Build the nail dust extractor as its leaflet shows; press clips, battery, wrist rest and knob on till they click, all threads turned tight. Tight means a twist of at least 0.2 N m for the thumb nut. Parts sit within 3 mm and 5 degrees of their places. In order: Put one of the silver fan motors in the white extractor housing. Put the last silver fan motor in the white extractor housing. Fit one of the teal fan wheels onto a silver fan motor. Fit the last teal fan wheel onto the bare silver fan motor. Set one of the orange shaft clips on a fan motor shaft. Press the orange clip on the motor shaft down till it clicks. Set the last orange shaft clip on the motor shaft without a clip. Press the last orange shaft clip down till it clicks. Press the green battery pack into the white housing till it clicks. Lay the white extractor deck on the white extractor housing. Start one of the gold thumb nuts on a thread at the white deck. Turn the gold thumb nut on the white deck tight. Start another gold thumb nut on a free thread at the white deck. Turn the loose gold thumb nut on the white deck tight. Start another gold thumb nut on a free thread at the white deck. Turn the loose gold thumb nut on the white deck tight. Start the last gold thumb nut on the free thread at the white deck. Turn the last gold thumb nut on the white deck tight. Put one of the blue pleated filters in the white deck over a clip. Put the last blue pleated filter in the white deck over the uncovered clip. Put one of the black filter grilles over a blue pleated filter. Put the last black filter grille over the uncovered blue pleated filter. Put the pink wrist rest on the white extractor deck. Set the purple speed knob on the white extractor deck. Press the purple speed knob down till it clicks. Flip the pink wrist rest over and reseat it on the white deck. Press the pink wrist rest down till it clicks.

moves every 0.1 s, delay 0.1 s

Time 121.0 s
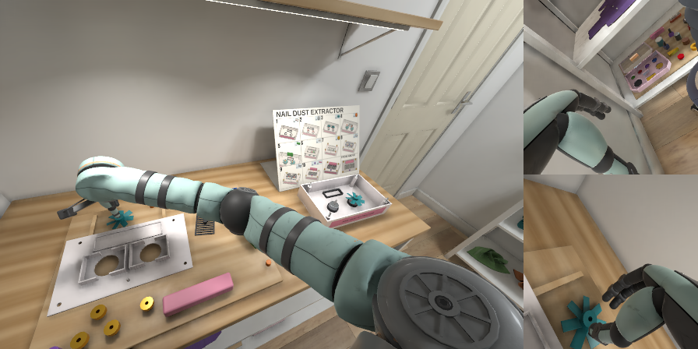C539 R409618339500600500434500575030t513518604i518560605m503560605e499578313 L435714173500600500559500420081t513510603i518411604m503411605e464604127 E463531

R501511499
R501509499
R502508500
R502506500
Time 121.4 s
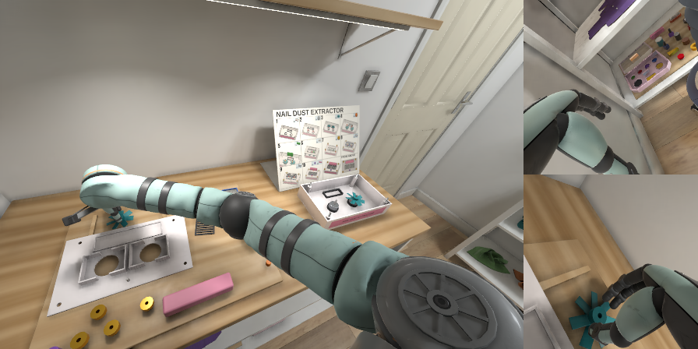C539 R409623339500600500434500575030t513518604i518560605m503560605e499580311 L435714173500600500559500420081t513510603i518411604m503411605e464604127 E463531

R501504500
hold
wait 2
R502499500
Rt500503500i500498500m500497500
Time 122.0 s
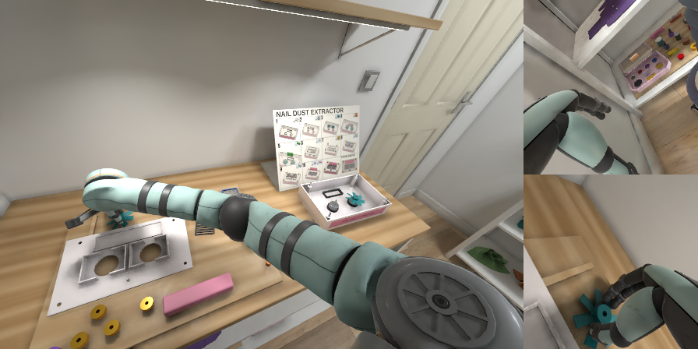C539 R409625339500600500434500575030t513518604i518560605m503560605e499581311 L435714173500600500559500420081t513510603i518411604m503411605e464604127 E463531

Rt500505500i500495500m500495500
hold
Rt500504500i500495500m500495500
Rt500504500i500495500m500495500
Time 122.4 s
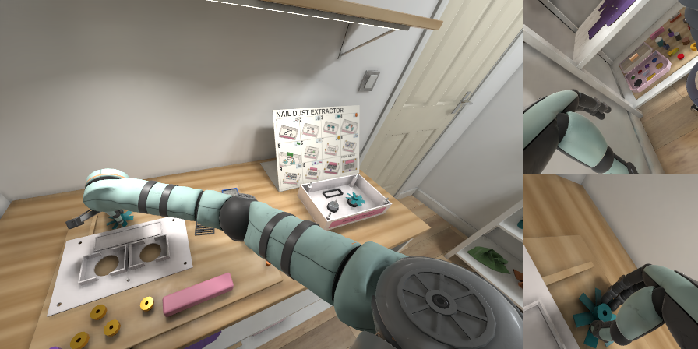C539 R409625339500600500434500575022t513521604i518556605m503556605e499581311 L435714173500600500559500420081t513510603i518411604m503411605e464604127 E463531

Ri500495500m500495500
Rt500499500i499500500m500495500
Rt500501500i499499500m500499500
Rt501509498i499495498m500498499
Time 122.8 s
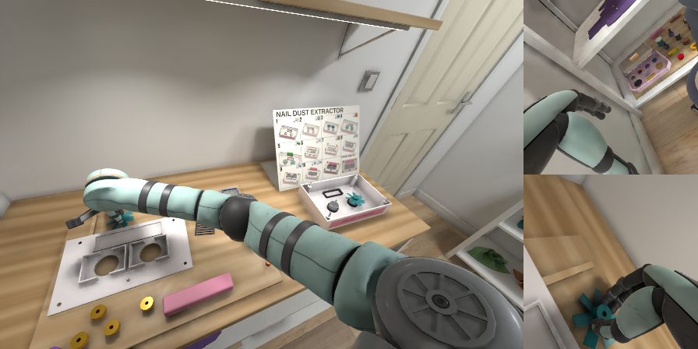C539 R409625339500600500434500575017t513523605i518553606m503552606e499581311 L435714173500600500559500420081t513510603i518411604m503411605e464604127 E463531

Rt501517495i500489497m500497498
R501496499t502521493i500486495m500494497
R501488499
R501477500500501501500i499486495m501493497
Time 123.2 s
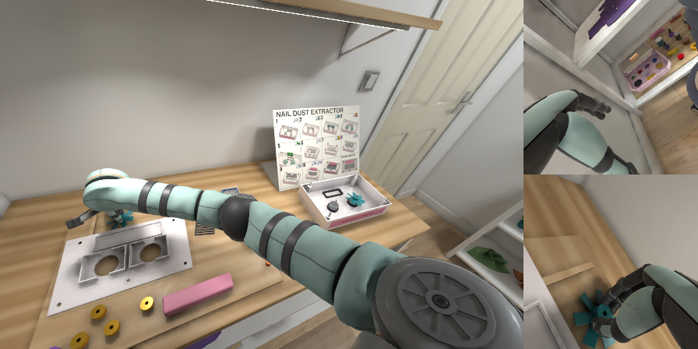C539 R409625339500600500434500575014t513525604i518552605m503552605e499581311 L435714173500600500559500420081t513510603i518411604m503411605e464604127 E463531

R502465500500503500500i498487495
R502455500500506500500t501516495i498489496
R501449500501508500500t501513496i498491497m500495498e492476503
R501446499500508500500t501515495i499490496m500494497e491472502
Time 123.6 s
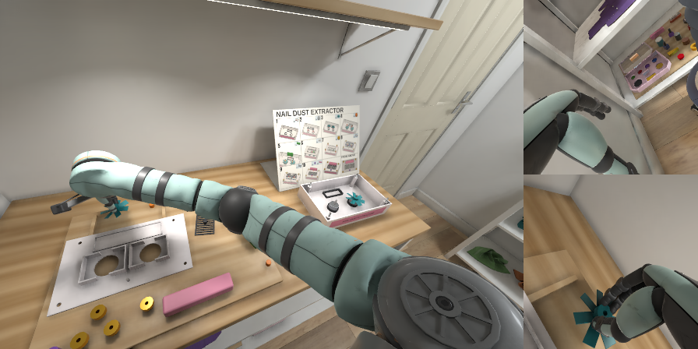C539 R409611339500600500438500578013t513525604i518551605m503551605e498576313 L435714173500600500559500420081t513510603i518411604m503411605e464604127 E463531

R502446500500508500500
R506448501500508500500m501494498
R522459503500509500500t501516495i499489496
R538472507500509500500t501518494i499488496
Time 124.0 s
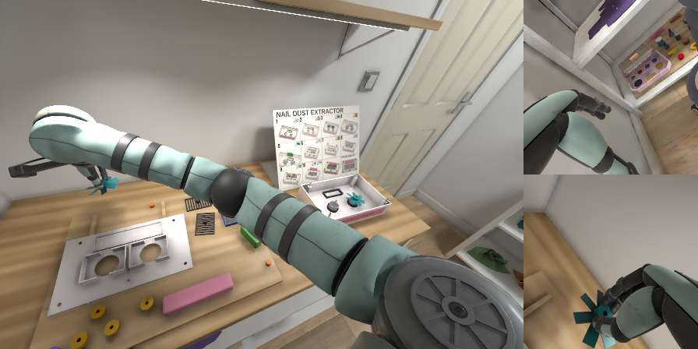C539 R410588339499600500448500585013t513525604i518551605m503551605e495565314 L435714173500600500559500420081t513510603i518411604m503411605e464604127 E463531

R548487509500508499500t501519493i498487495m501493497
R553499510500508499500e535518521
R554506510500509499500
R553508509500509499500
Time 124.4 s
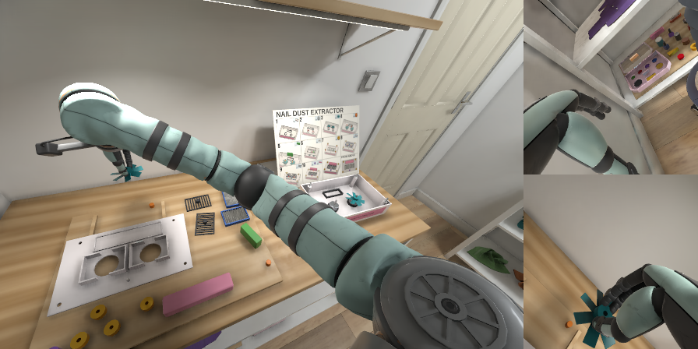C539 R429582342499600500459499591013t513525604i518551605m504551605e507569322 L435714173500600500559500420081t513510603i518411604m503411605e464604127 E463531

R552509509499508499500
R553510510499508499500
R553510510499509499500e549498516
R553509509499509499500e552492514
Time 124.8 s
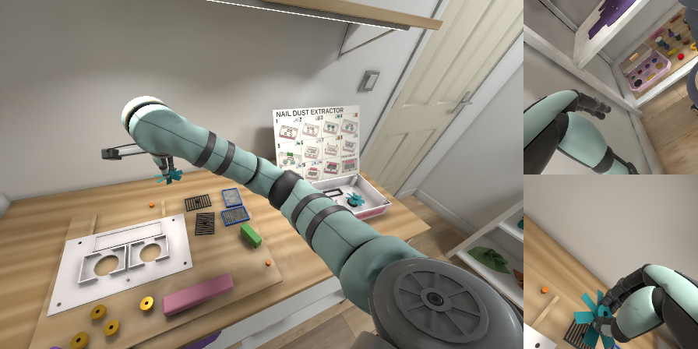C539 R451585347499600501471499596013t513525604i517551605m504551605e525576328 L435714173500600500559500420081t513510603i518411604m503411605e464604127 E463531

R553509509499509499500
R553510509499509499500
R553510509499509499500
R553510509499508499500e548501496
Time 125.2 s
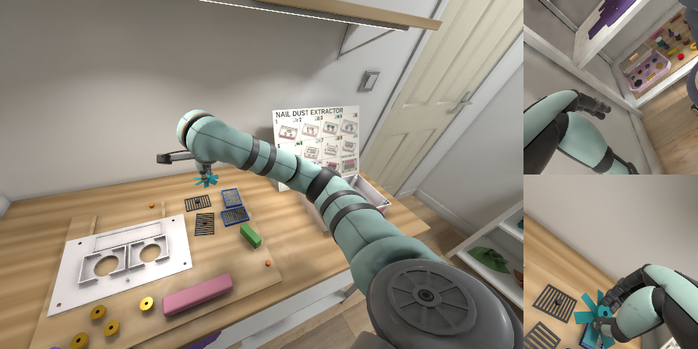C539 R474590351499600501485499599013t513525604i517551605m504551605e547574332 L435714173500600500559500420081t513510603i518411604m503411605e463605127 E463531

R553510509499508499500e547503492
R552509508500509499500e547500490
R552509508500509499500e547497487
R552509508499509499500e547497483
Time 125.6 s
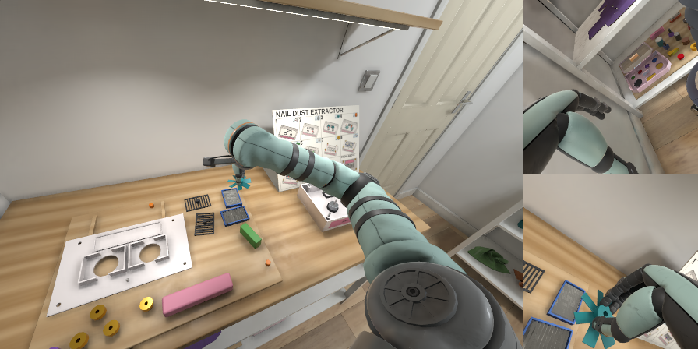C539 R496594355499600501497499600013t513525604i517551605m504551605e568574329 L435714173500600500559500419081t513510603i518411604m503411605e463604127 E463531

R553509507499509500500e546496479
R552509507500508500500e544495477
R552509506500508499500e541495475
R552508506500509499500e537495473
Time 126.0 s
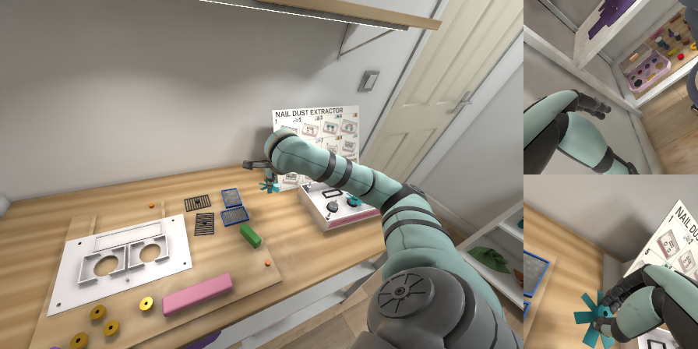C539 R519598358499600500510500600013t513525604i517551605m504551605e588573320 L435714173500600500559500419081t513510603i518411604m503411605e463604127 E463531

R552507506500509499500e534497471
R552508506500509499500e530503470
R552508506500509499500e525509470
R551508506500509499500
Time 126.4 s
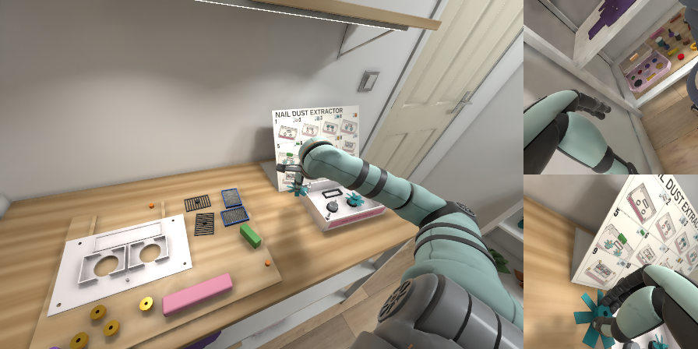C539 R542602362499600500523500597013t513525604i517551605m504551605e604573307 L434714173500600500559500420081t513510603i518411604m503411605e463605128 E463531

R551509506500509499500
R551510505500509499500
R546510504501508499500
R538510504501506499500
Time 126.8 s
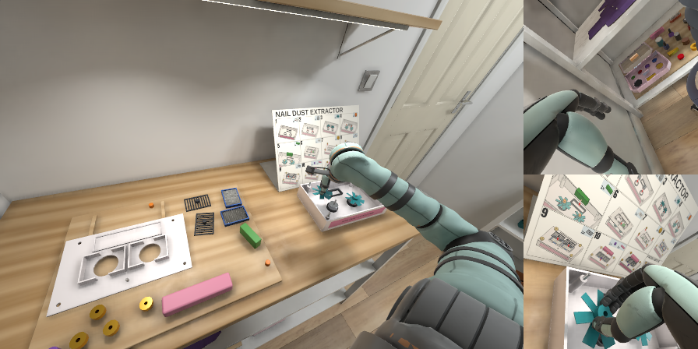C539 R564606364499600500535501594013t513525604i517551605m504551605e612578294 L434714173500600500559500420081t513510603i518411604m503411605e463605127 E463531

R527511503500504500500
R517510502e500512490
R508505500500501499500
R502501499
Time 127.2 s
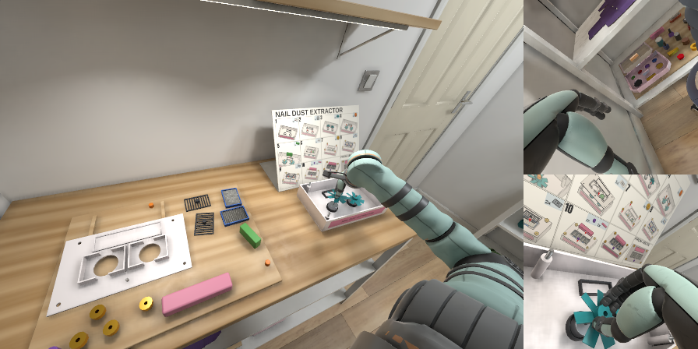C539 R577611366499600500541500591013t513525604i517551605m504551605e613583287 L434714173500600500559500420081t513510603i518411604m503411605e463605128 E463531

R500499499m500492496
hold
hold
hold
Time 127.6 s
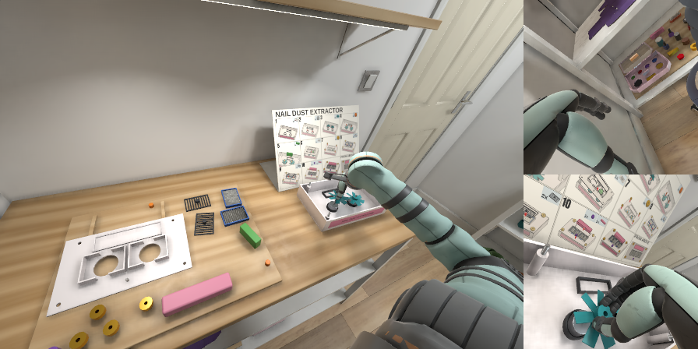C539 R578612366500600500541500591013t513525604i517551605m503551605e614584287 L434714173500600500559500420081t513510603i518411604m503411605e463605128 E463531

R498498499
R497498499
R498498499
hold
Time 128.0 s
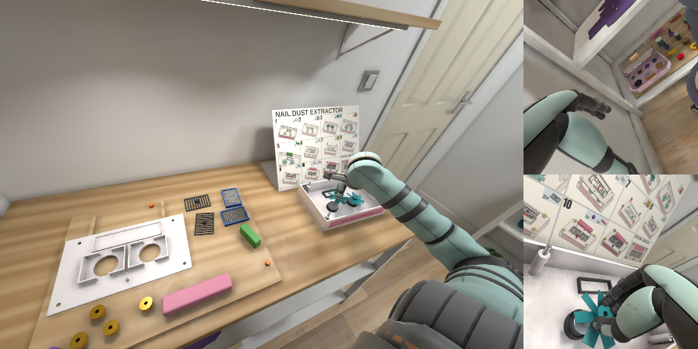C539 R578612366500600500541500591013t513525604i517551605m503551605e613584287 L434714173500600500559500420081t513510603i518411604m503411605e463605127 E463531

hold
R500499499
R499501499
R499503500
R499503500
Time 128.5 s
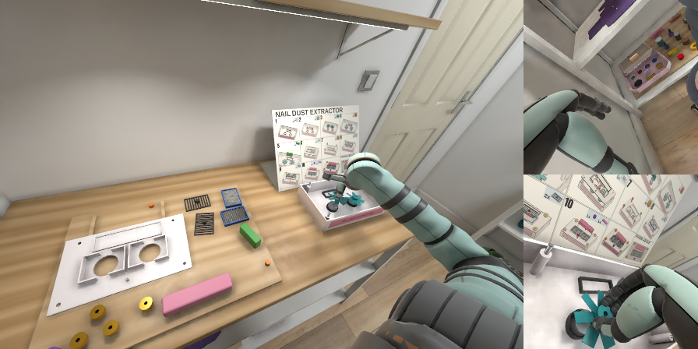C539 R577613366500600500541500591013t513525604i517551605m503551605e613584287 L434714173500600500559500420081t513510603i518411604m503411605e463605128 E463531

R500503499
R500503499
R500503499
R499503499
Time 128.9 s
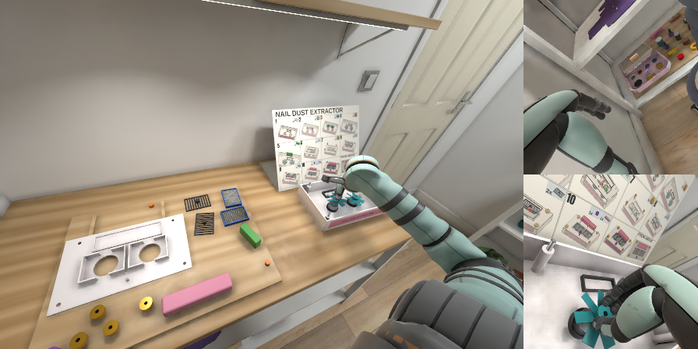C539 R577615366500600500541500591013t513525604i517551605m503551605e613585286 L434714173500600500559500420081t513510603i518411604m503411605e463605128 E463531

R499504499
R500504500
R500503500
R499503499
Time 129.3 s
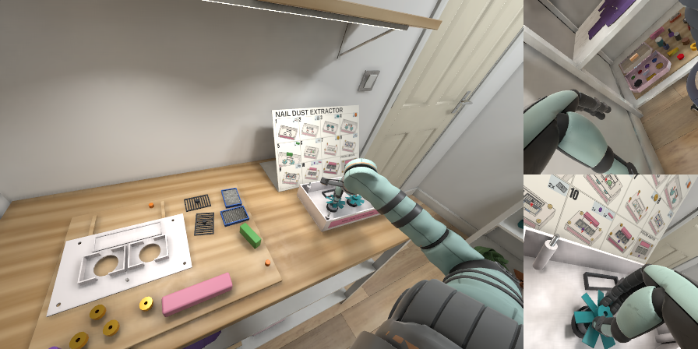C539 R577617366500600500541500591013t513525604i517551605m503551605e613586286 L434714173500600500559500420081t513510603i518411604m503411605e463605127 E463531

R499504499
R500504499
R500502499
hold
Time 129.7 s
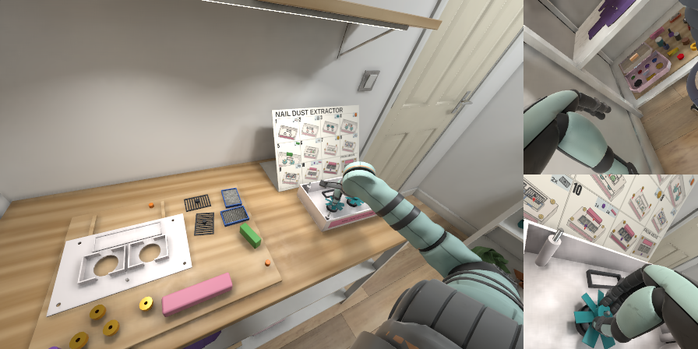C539 R577620366500600500541500591013t513525604i517551605m503551605e612587285 L434714173500600500559500420081t513510603i518411604m503411605e463605127 E463531

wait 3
Rt500512496i500492497m501495498
Rt500503499i500498499m500499499
Rt500499500i500501500m500501500
Rt500499500i500501500m500502500
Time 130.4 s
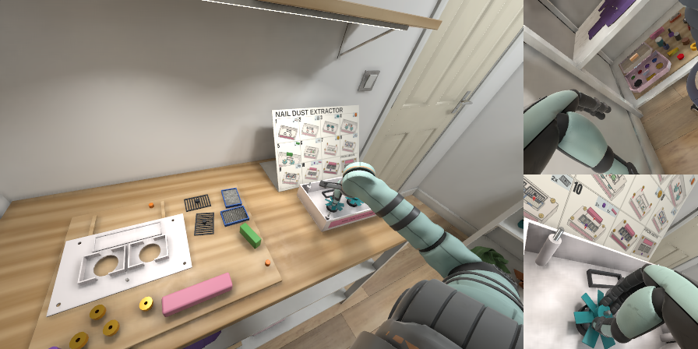C539 R577620366500600500541500591014t513525604i517551605m503551605e612588285 L434714173500600500559500420081t513510603i518411604m503411605e463605127 E463531

Rt500498500i499502500m500502500
Rt500498500i499502500m500502500
Rt500494500i500508500m500508500
hold
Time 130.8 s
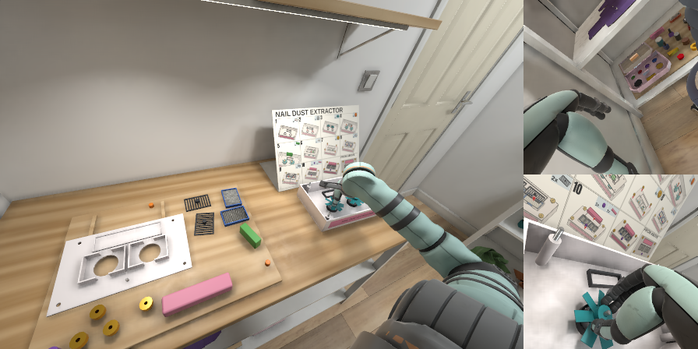C539 R577620366500600500541500591019t513522604i517554605m502554605e612588285 L434714173500600500559500420081t513510603i518411604m503411605e463605127 E463531

Rt500497500i501505500m501505500
Rm501502500
hold
hold
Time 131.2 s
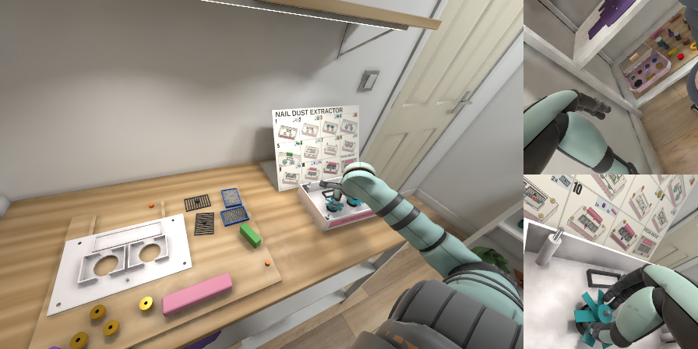C539 R577620366500600500541500591030t513518604i517561605m503560605e612588285 L434714173500600500559500420081t513510603i518411604m503411605e463605128 E463531

R499497500
R499494500
R500491499
R500487499
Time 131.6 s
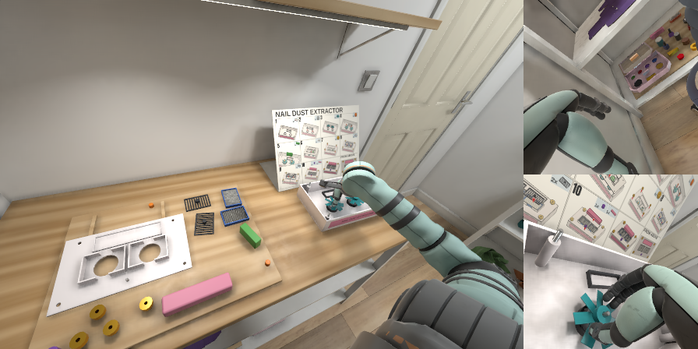C539 R577619366500600500541500591030t513518604i518561605m503561605e612587286 L434714173500600500559500420081t513510603i518411604m503411605e463605127 E463531

R500482499
R499475499
R499471499
R500473499
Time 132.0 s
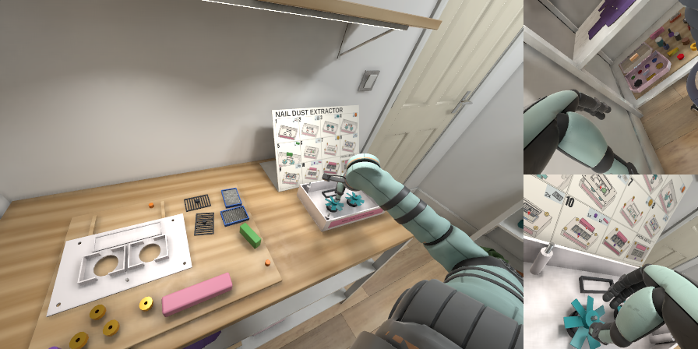C539 R577611366500600500541500591030t513518604i518561605m503561605e613583287 L434714173500600500559500420081t513510603i518411604m503411605e463605127 E463531

R500479500
R499488500
hold
R500498499
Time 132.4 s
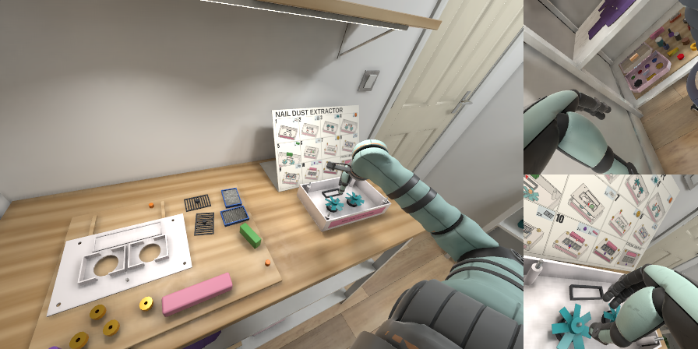C539 R577603366500600500541500591030t513518604i518561605m503561605e614579289 L434714173500600500559500420081t513510603i518411604m503411605e463605128 E463531

R500498499
Ri500501500
Rt500495501i499506501m500495497
Rt500486502i498516502m500485487
Rt500477500i496523499m501477471
Rt500476498i496522497m502481466
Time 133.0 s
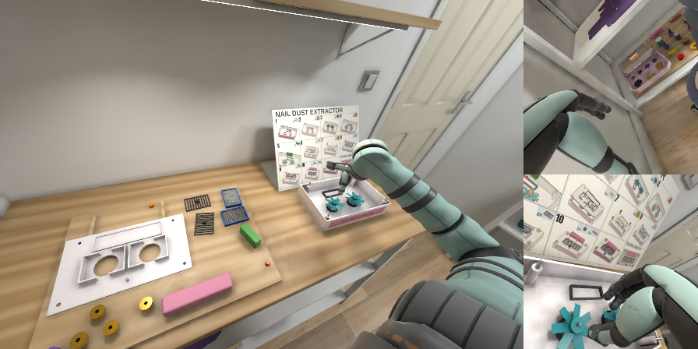C539 R577603366500600500541500591035t512513605i517567607m503555601e614578289 L434714173500600500559500420081t513510603i518411604m503411605e463605128 E463531

Rm501492475
Rm501498485
Rm500500493
hold
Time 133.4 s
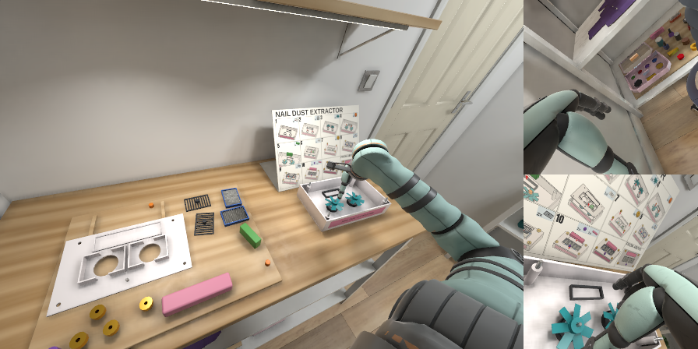C539 R577603366500600500541500591060t512491604i513589604m505537567e614578289 L434714173500600500559500420081t513510603i518411604m503411605e463605127 E463531

R496498499t500507501i500496501m500500498
R486499498500498500500t500511501i500491501
R474501497500495500500t500513501i500489501
R463502496500493500500t500512500i500487500e492498515
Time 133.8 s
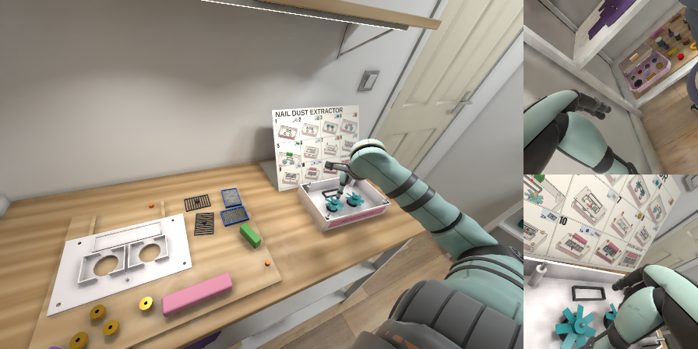C539 R575603366500600500540500592053t512496604i513585605m505537563e614578290 L434714173500600500559500420081t513510603i518411604m503411605e463605128 E463531

R455502496500492500500t500512500i500487500e488497521
R451503496500491501500t500512500i500487500
R450503495500491501500t500513500i500487500
R449503495500491501500t500511500i500488500
